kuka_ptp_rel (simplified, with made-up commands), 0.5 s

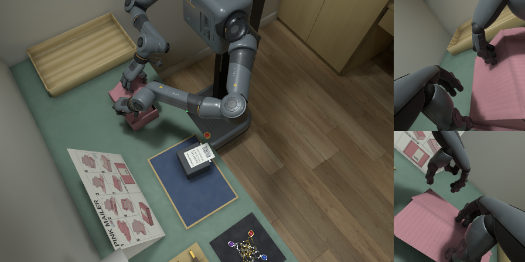R joints 35 39 -62 130 14 -95 77, 458 -27 917, -1 0 -100, 100 2 -1, 54, tips 17 11 124, 27 82 125, 6 82 125, -16 82 121. L joints 57 63 -71 114 67 -39 11, 561 71 909, 4 -4 -100, -56 83 -6, 53, tips 17 -12 124, 27 -81 125, 6 -82 124, -13 -40 67. Torso joints 665. Base. Camera 685 800 2063, -25 -37 -90, -82 57 -1

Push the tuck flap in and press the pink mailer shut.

R: PTP_REL {A1 0.01, A2 -0.03, A3 -0.05, A4 0.09, A5 -0.07, A6 -0.12, A7 0.05}
R: GRIP(53.1)
R: SET_thumb({thumb_x -0.6, thumb_y 1.7, thumb_z -1.0})
L: PTP_REL {A1 7.75, A2 -17.49, A3 -0.63, A4 -23.07, A5 20.84, A6 -7.87, A7 -30.77}
L: GRIP(53.4)
